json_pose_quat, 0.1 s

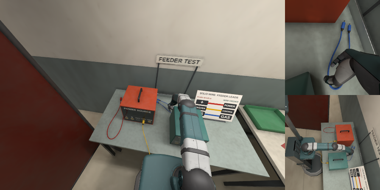R 674 -19 828, -41 -33 -85, 74 43 -52, 21, tips 16 21 124, 15 72 125, 6 43 74. Base. Camera 18 188 1749, 67 13 -73, 19 -98 0
{"arm": {"position": [0.674, -0.019, 0.828], "rotation": [0.103, -0.470, -0.839, 0.253], "gripper": 0.021, "thumb": [0.016, 0.021, 0.124], "index": [0.015, 0.072, 0.125], "middle": [0.006, 0.043, 0.074]}, "base": [0.000, 0.000, 0.000]}

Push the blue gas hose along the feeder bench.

{"arm": {"position": [0.654, -0.004, 0.829], "rotation": [0.117, -0.380, -0.872, 0.287], "gripper": 0.022, "thumb": [0.015, 0.021, 0.124], "index": [0.015, 0.072, 0.126]}}
